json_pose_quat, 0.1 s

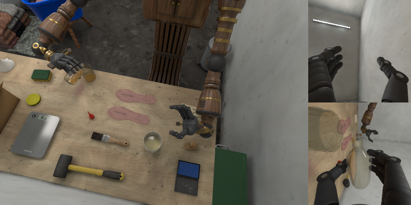R 476 -433 150, 32 93 -15, -11 19 98, 48, tips 0 -34 144, 23 26 146, 0 31 146, -23 31 146. L 655 93 238, 15 -75 64, 98 3 -19, 88, tips 0 54 145, 23 -52 146, 0 -51 147, -23 -52 147. Camera 916 28 936, -42 -4 -91, -20 98 4
{"right": {"position": [0.476, -0.433, 0.150], "rotation": [0.161, 0.064, 0.755, 0.633], "gripper": 0.048, "thumb": [0.000, -0.034, 0.144], "index": [0.023, 0.026, 0.146], "middle": [0.000, 0.031, 0.146], "ring": [-0.023, 0.031, 0.146]}, "left": {"position": [0.655, 0.093, 0.238], "rotation": [0.622, 0.225, 0.356, -0.660], "gripper": 0.088, "thumb": [0.000, 0.054, 0.145], "index": [0.023, -0.052, 0.146], "middle": [0.000, -0.051, 0.147], "ring": [-0.023, -0.052, 0.147]}}

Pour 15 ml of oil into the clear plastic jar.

{"right": {"position": [0.478, -0.432, 0.152], "rotation": [0.178, 0.049, 0.753, 0.631], "gripper": 0.033, "thumb": [0.000, -0.015, 0.140], "index": [0.023, 0.017, 0.143], "middle": [0.000, 0.020, 0.144], "ring": [-0.023, 0.018, 0.144]}, "left": {"position": [0.656, 0.093, 0.238], "rotation": [0.622, 0.225, 0.357, -0.660], "middle": [0.000, -0.052, 0.147]}}
